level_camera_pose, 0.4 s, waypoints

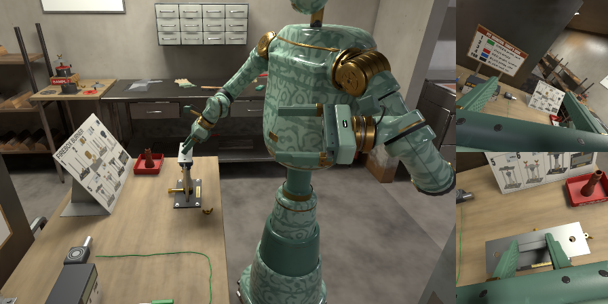R -166 536 1046, -61 79 -5, -7 0 100, 44. L 106 230 515, -98 7 19, 15 -37 92, 110. Base. Camera 757, 0 47 88, 100 -1 0
R459634511439579495493500600044 L526557379402507519515463592110 B500500500

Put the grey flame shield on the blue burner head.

R459635512439579495492500600034 L527557379
